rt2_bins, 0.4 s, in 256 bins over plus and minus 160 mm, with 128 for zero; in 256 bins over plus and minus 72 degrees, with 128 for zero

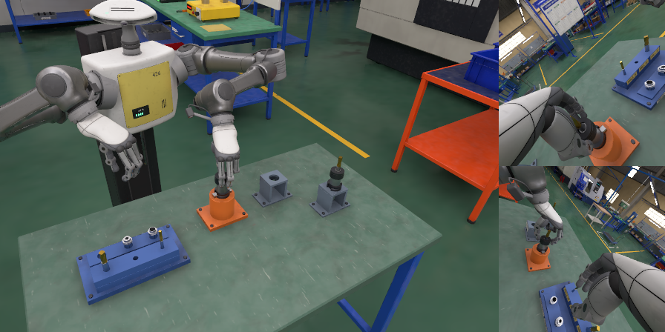R 548 -350 253, -1 0 -100, 92 39 -1, 30, tips 15 28 134, 25 74 135, 7 74 135, -11 74 131. L 640 -106 151, -1 0 -100, -87 49 1, 41, tips 14 -23 134, 26 -80 136, 7 -81 135, -10 -43 71. Base. Camera 1235 -666 774, -54 61 -58, 73 68 4

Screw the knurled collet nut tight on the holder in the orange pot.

0 128 128 128 128 128 128 181 128 128 128 128 128 128 128 128 128 128 128 128 129 128 128 128 127 203 170 128 130 128 128 135 128 128 134 128 128 128 128 128 128 128
